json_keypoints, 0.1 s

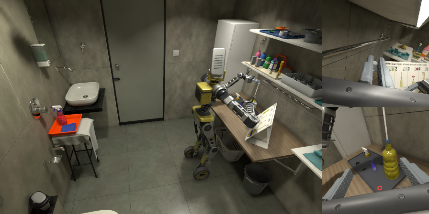R 407 -105 1056, 57 79 -23, 81 -59 0, 100. L 556 18 1208, 46 -89 0, -89 -46 0, 10. Base. Camera -812 -1464 2003, 17 82 -54, 98 -21 0
{"right": {"points": [338.2, -199.7, 1083.0, 358.2, -70.0, 1055.7, 455.1, -140.0, 1055.5]}, "left": {"points": [501.1, 124.4, 1208.3, 542.8, 10.9, 1208.0, 569.9, 24.9, 1207.9]}, "base": [0.0, 0.0, 0.000]}

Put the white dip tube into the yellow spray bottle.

{"left": {"points": [501.0, 124.3, 1207.3, 547.4, 13.2, 1206.5, 565.4, 22.5, 1206.5]}}
